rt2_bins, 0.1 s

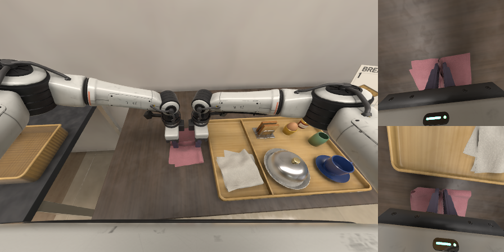R 457 -42 833, 0 1 -100, -100 -4 0, 14. L 452 63 834, 1 -1 -100, 100 4 1, 13. Base. Head 0 52. Camera 144 0 1360, 62 0 -78, 0 -100 0

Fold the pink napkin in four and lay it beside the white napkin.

0 128 128 128 129 128 128 239 128 128 128 129 129 128 241 128 128 128 128 128
